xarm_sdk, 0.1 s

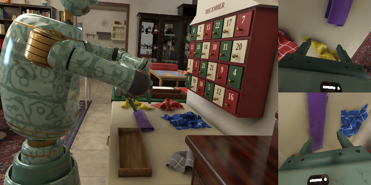R 481 59 838, 45 -5 -89, 84 37 41, 78. L 504 243 818, 0 -1 -100, -100 1 0, 84. Base. Camera 342 -908 1118, 12 97 -21, 99 -11 6
right.set_servo_cartesian([481.0, 58.8, 837.7, 155.5, 11.8, 108.2])
right.set_gripper_position(605)
left.set_servo_cartesian([504.2, 242.8, 817.7, -179.8, -0.7, -90.5])
left.set_gripper_position(648)
base.move(0.0, 0.0, 0.0)

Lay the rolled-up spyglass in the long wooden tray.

right.set_servo_cartesian([476.6, 58.4, 832.3, 158.0, 7.8, 102.7])
left.set_servo_cartesian([504.2, 242.9, 817.6, -179.8, -0.7, -90.5])
base.move(0.0, -0.1, 0.0)
